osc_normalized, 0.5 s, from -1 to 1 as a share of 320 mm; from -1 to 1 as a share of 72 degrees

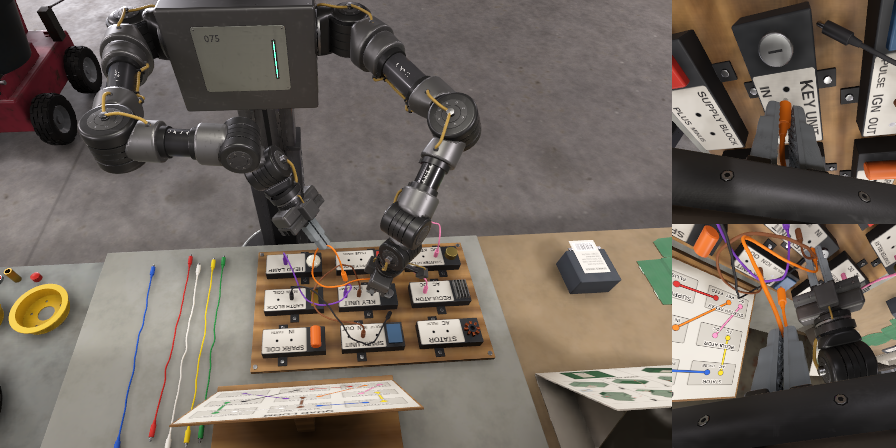R 534 173 293, 34 51 -79, -83 56 0, 2. L 539 300 89, -10 -22 -97, 91 -42 0, 11. Base. Camera 1060 174 1032, -61 3 -79, 5 100 0

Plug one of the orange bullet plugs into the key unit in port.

[0.000, 0.000, 0.000, 0.000, 0.000, 0.000, 0.99, 0.000, 0.000, 0.000, 0.000, 0.000, 0.000, 1.00, 0.000, 0.000, 0.000]
